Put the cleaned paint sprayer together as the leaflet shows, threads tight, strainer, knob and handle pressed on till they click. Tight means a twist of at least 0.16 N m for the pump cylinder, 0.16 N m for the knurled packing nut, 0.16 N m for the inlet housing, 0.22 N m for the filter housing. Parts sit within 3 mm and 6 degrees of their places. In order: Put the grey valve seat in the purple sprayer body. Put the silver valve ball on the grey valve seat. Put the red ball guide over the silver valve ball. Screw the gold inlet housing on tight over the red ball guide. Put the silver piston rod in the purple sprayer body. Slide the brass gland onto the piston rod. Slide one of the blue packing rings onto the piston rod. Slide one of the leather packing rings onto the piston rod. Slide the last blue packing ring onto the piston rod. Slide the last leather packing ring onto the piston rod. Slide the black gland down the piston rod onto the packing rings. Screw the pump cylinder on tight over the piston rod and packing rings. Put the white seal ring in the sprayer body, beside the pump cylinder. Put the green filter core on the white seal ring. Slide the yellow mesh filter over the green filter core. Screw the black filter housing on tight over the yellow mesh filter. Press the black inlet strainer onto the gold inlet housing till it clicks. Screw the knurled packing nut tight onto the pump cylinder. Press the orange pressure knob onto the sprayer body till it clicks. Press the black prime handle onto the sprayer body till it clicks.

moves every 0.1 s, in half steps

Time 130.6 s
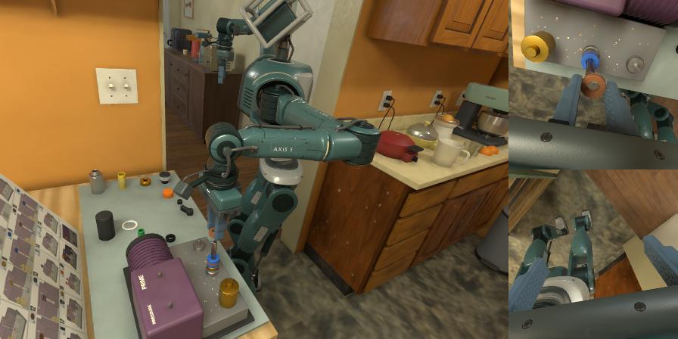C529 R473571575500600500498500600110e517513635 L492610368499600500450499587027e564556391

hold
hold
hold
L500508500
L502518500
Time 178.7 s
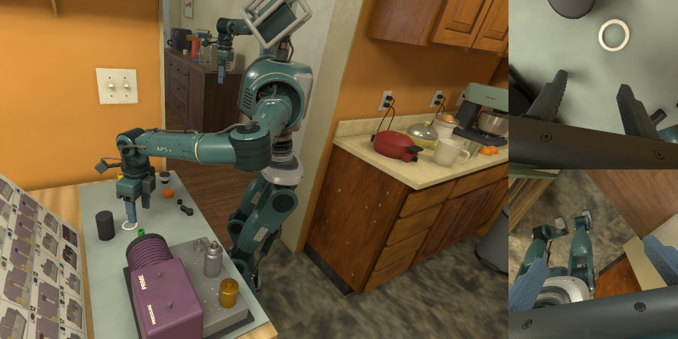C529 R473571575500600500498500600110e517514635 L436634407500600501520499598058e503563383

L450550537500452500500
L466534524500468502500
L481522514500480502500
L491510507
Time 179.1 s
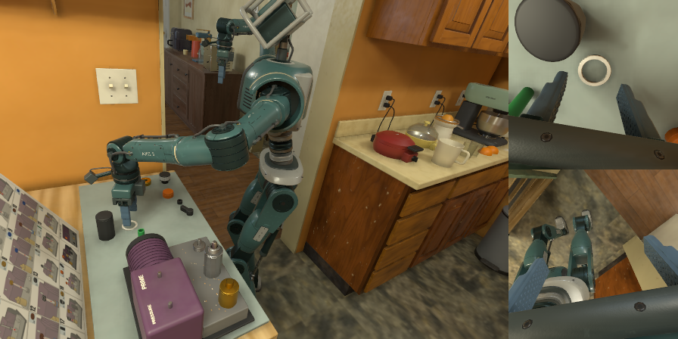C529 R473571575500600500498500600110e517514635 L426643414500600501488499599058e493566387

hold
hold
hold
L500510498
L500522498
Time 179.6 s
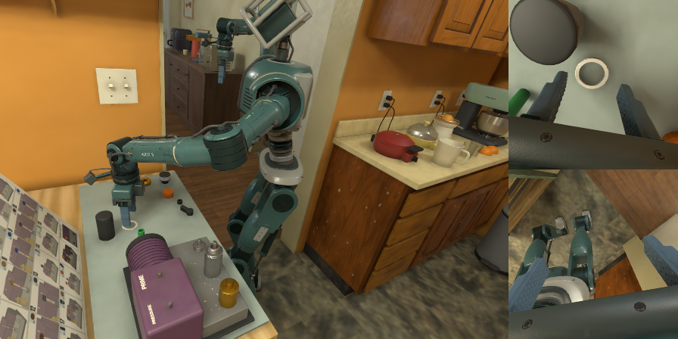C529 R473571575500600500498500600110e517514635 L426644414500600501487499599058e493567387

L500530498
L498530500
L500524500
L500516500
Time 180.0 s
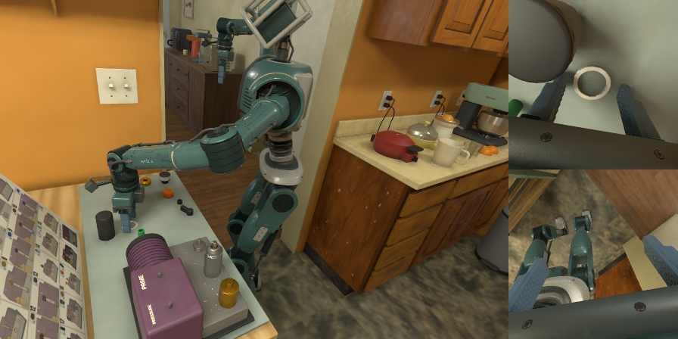C529 R473571575500600500498500600110e517514635 L426650414500600501487499599058e491569388

hold
hold
L500500500500500500479
hold
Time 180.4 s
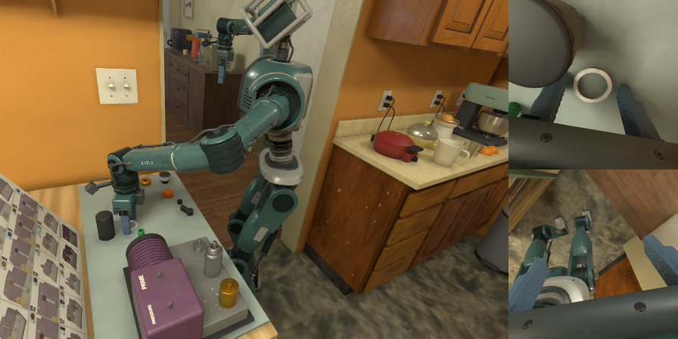C529 R473571575500600500498500600110e517514635 L426651414500600501487499599056e491569388

hold
hold
hold
hold
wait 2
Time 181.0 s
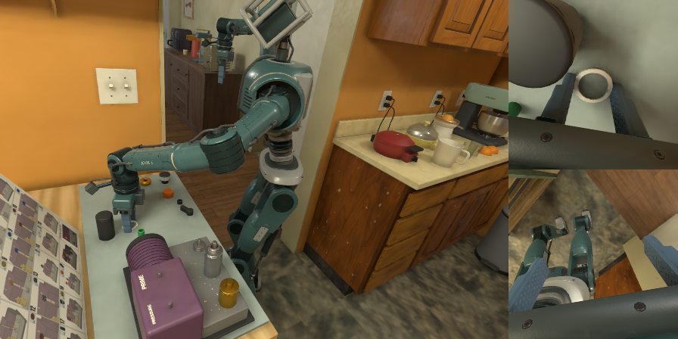C529 R473571575500600500498500600110e517514635 L426651414500600501487499599041e491569388

L500486500
L500468500
L506442497
L515426492500498500500
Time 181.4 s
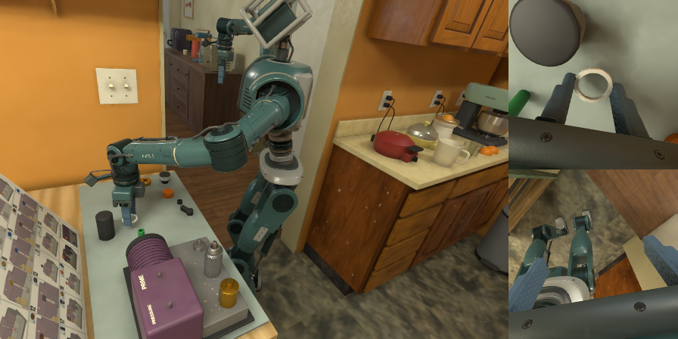C529 R473571575500600500498500600110e517514635 L427643414499600501487499599041e493567387

L540428478500490500500
L567444465500484498500
L582456457500482498500
L584462455500482500500
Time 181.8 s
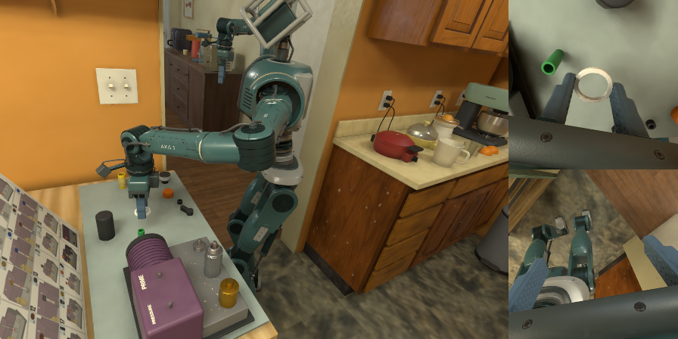C529 R473571575500600500498500600110e517514635 L441631406500600500477500597041e508562382

L586464455500482500500
L588468455502482498500
L588476455502484498500e600486498
L590484455500482500500e601492506
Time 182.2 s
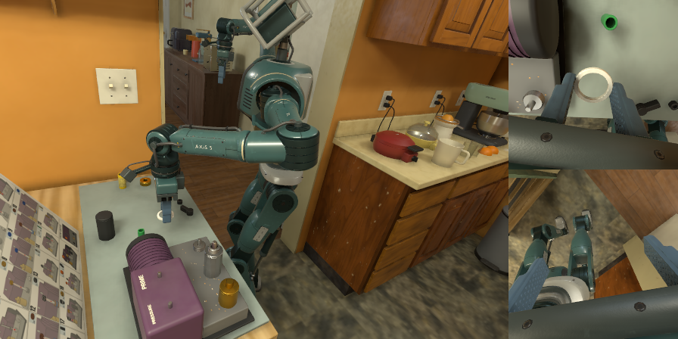C529 R473571575500600500498500600110e517514635 L459625397500600501464499593041e529558380

L590496453500482500500
L586504455500482500500
L576510462500484498500
L561510468500488498500
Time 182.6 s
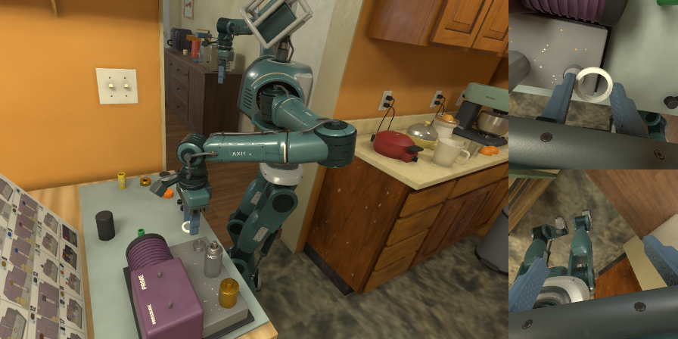C529 R473571575500600500498500600110e517514635 L475625389499600501454499589041e549555384

L542508478500492498500
L527504487
L512502495500498500500
hold
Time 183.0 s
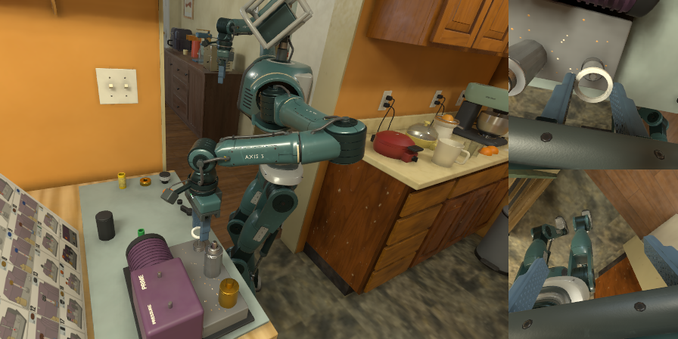C529 R473571575500600500498500600110e517514635 L481626386500600501450499587041e555554387

hold
hold
L500510500
L502520500
L502524500
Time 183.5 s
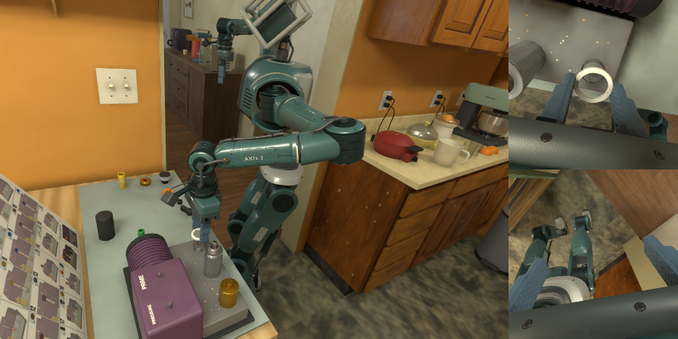C529 R473571575500600500498500600110e517514635 L481628386500600501450499587041e554554386

L500522500e498508498
L500520500
L500522500
L500528500
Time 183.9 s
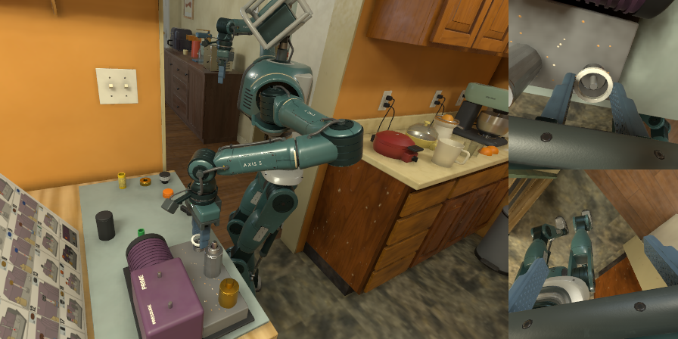C529 R473571575500600500498500600110e517514635 L481633386500600501450499587041e553555386

L500534500
L500528500
L500518500
hold
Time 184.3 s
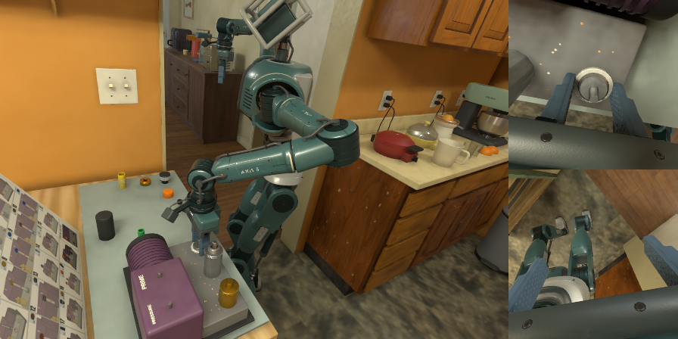C529 R473571575500600500498500600110e517514635 L481639386500600501450499587041e551555385

L500502500
hold
hold
L500502500500500500514
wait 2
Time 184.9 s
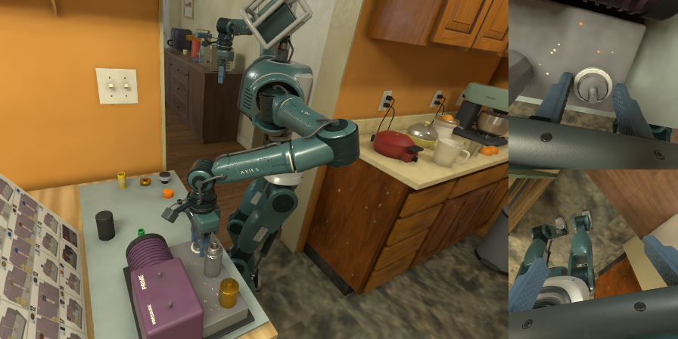C529 R473571575500600500498500600110e517514635 L481639386500600501450499587052e551555385

hold
L502494498
L502482498
L492460503
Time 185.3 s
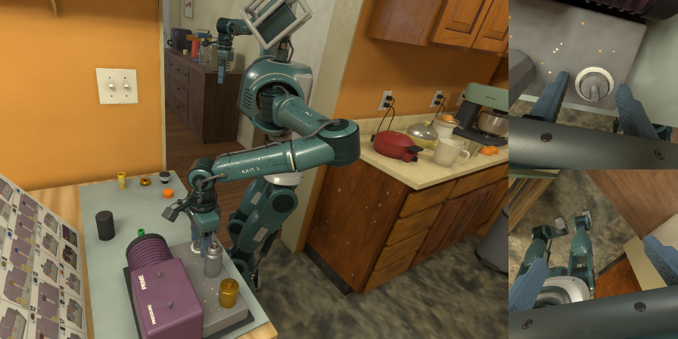C529 R473571575500600500498500600110e517514635 L482638386500600501450499587055e552555385

L479436506
L455432511500500500477
L427448516
L408464520
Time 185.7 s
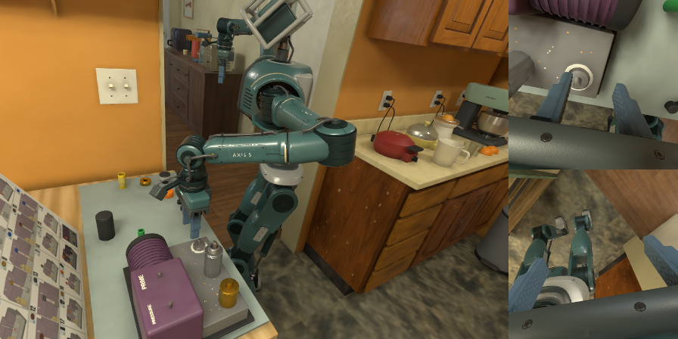C529 R473571575500600500498500600110e517514635 L475626387500600501450499587047e546555384

L400474522
L402486522
L406506522
L417524519
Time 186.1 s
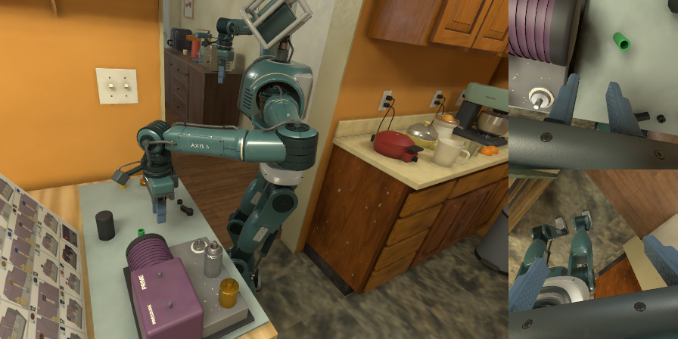C529 R473571575500600500498500600110e517514635 L452622392500600501450499587032e526558380

L437540515
L459540508
L476530504
L488516503
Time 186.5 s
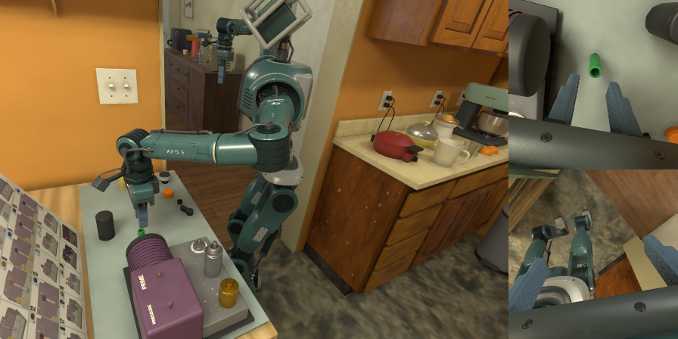C529 R473571575500600500498500600110e517514635 L442629394500600501450499587032e515561381

hold
hold
hold
L500510498
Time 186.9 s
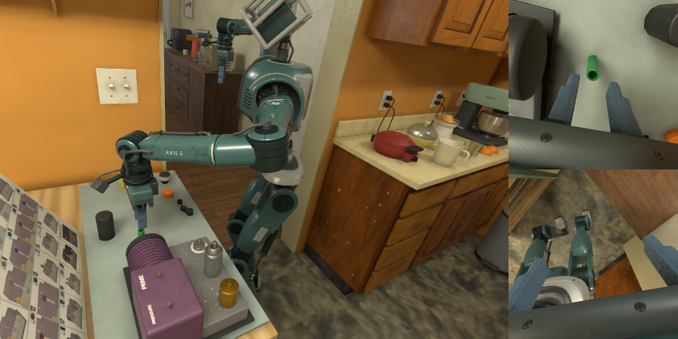C529 R473571575500600500498500600110e517514635 L441630394500600501450499587032e514561381

L500524500
L500542500
L500552500
L500548500
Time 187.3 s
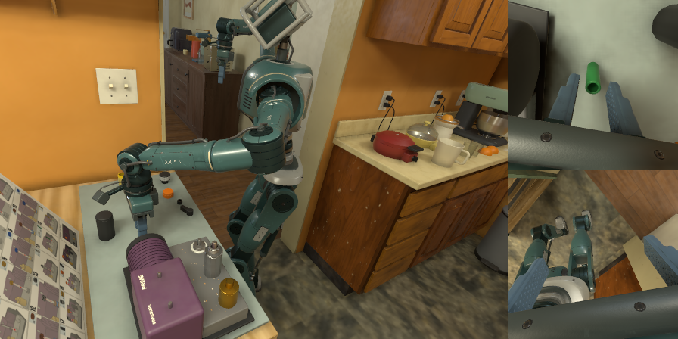C529 R473571575500600500498500600110e517514635 L441639394500600501450499587032e513562381

L500538500e488500499
L500524500
L498512500
hold
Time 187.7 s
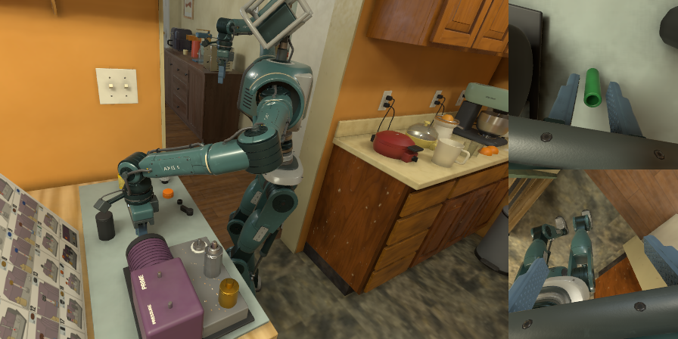C529 R473571575500600500498500600110e517514635 L441644394500600501450499587032e511563381

L500502500
L500500500500500500479
hold
hold
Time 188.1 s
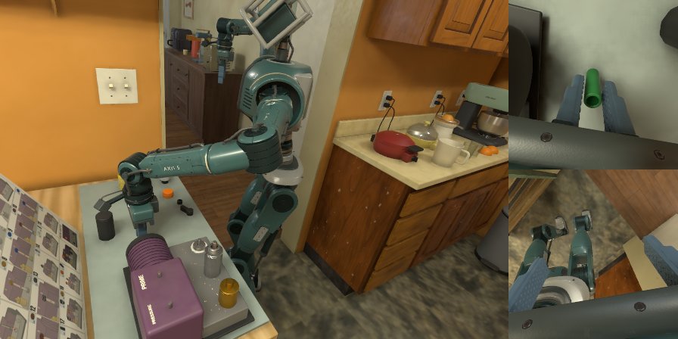C529 R473571575500600500498500600110e517514635 L441644394500600501450499587018e511563381

hold
hold
hold
L500500500500500500494
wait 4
L500486500
L502468500
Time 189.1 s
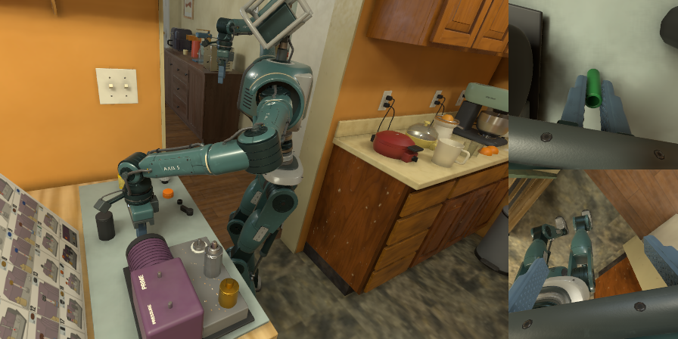C529 R473571575500600500498500600110e517514635 L441643394500600501450499587016e511563381

L508438497
L520418496
L543414491
L565422485
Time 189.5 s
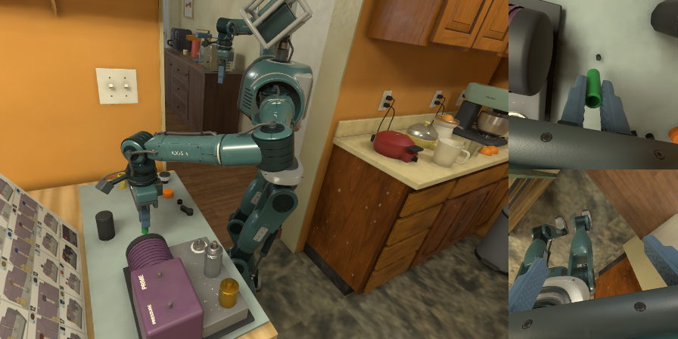C529 R473571575500600500498500600110e517514635 L444630394499600501450499587016e519560380

L579430482
L587440481
L594470478
L598502478e598498518
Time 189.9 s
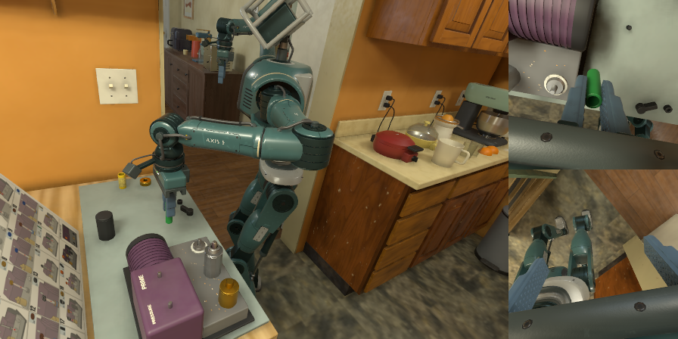C529 R473571575500600500498500600110e517514635 L464616389499600500450499587016e539557382

L588516481
L573514484
L553510488
L531506493
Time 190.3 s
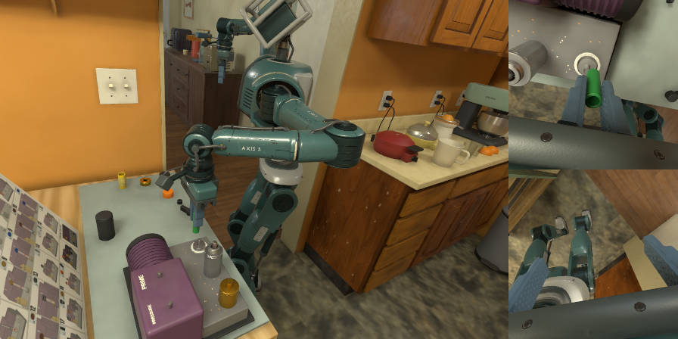C529 R473571575500600500498500600110e517514635 L480619386500600501450499587016e555556387

L514504497
hold
hold
hold
L500510498
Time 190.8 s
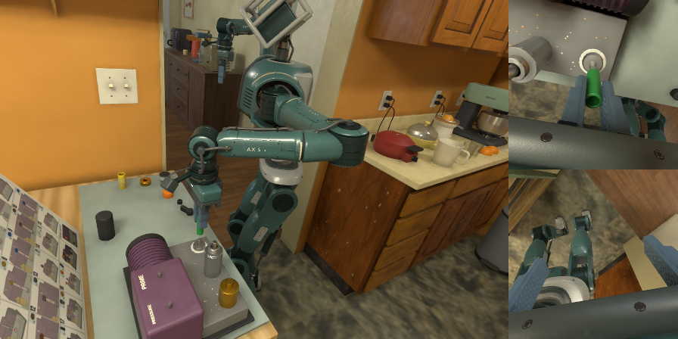C529 R473571575500600500498500600110e517514635 L481619386500600501450499587016e556556387

L502522498
L500524500
L500520500
L500516500
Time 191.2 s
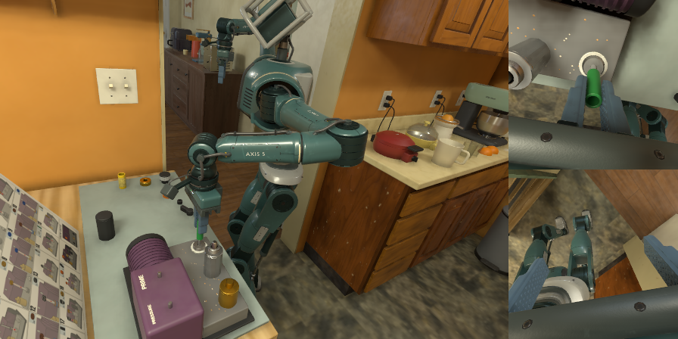C529 R473571575500600500498500600110e517514635 L481624386500600501450499587016e556556387

L500516500
L500516500
L500516500
L500516500
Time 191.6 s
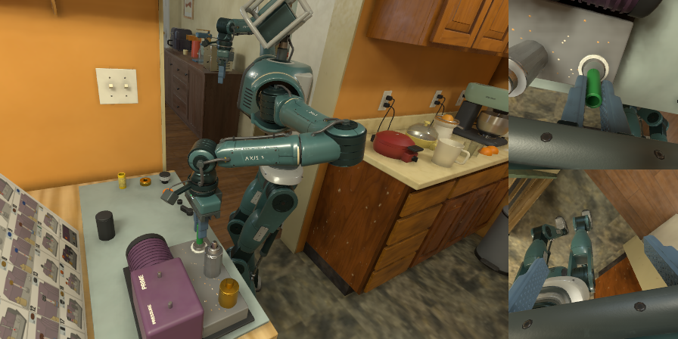C529 R473571575500600500498500600110e517514635 L481627386500600501450499587016e555555387

L500514500
hold
hold
hold
L500502500500500500514
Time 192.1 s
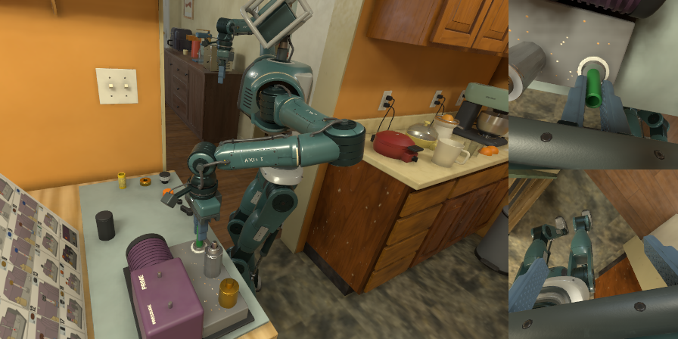C529 R473571575500600500498500600110e517514635 L481628386500600501450499587016e554555386

L500502500500500500513
hold
hold
L500492500
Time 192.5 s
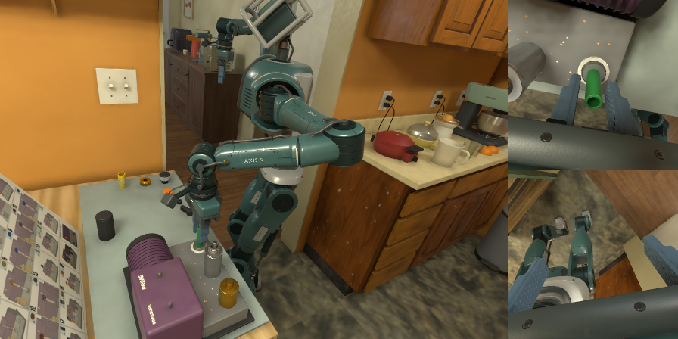C529 R473571575500600500498500600110e517514635 L481629386500600501450499587029e554555386

L500480500
L494460505e504508502
L486438516
L467442534500500500510
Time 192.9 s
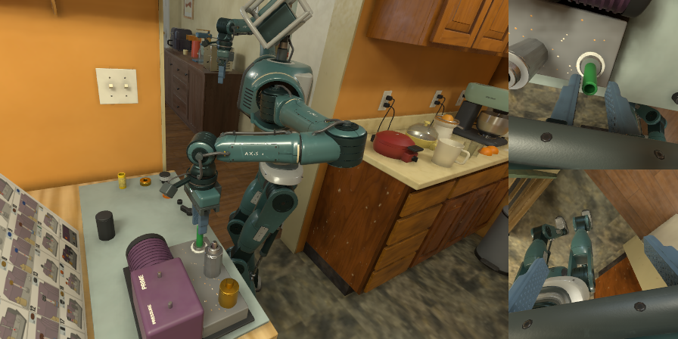C529 R473571575500600500498500600110e517514635 L480621387500600500450499587029e555556387

L445472554
L429498568
L425510574
L425512574
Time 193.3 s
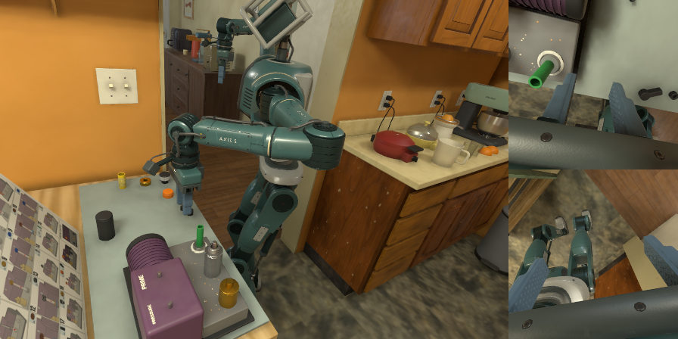C529 R473571575500600500498500600110e517514635 L469617398500600500450500587039e540557382

L425514574
L427516572
L427516572
L425516574
